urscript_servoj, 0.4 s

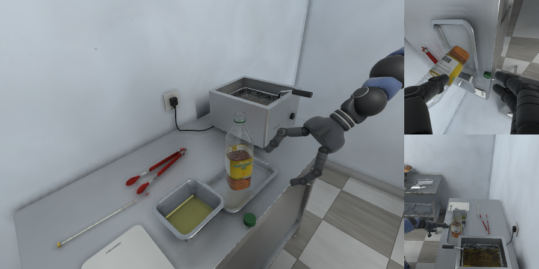R joints 78 60 -106 124 -20 -19 -43, 699 -122 127, 45 59 -67, -89 20 -41, 97, tips 0 -61 176, 15 59 178, -15 59 178. Torso joints 876. Camera 503 351 551, 64 -54 -54, -68 -73 -8
servoj([1.3693, 1.0472, -1.8551, 2.1561, -0.3452, -0.3279, -0.7581])
rq_move(93)
set_thumb([0.000, -0.061, 0.176])
set_index([0.015, 0.059, 0.178])
set_middle([-0.015, 0.059, 0.178])
set_torso([0.876])

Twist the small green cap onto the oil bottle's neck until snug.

servoj([1.4901, 0.9027, -1.8909, 2.1742, -0.6530, -0.3899, -0.8696])
rq_move(92)
set_thumb([0.000, -0.062, 0.176])
set_index([0.015, 0.058, 0.178])
set_middle([-0.015, 0.058, 0.178])
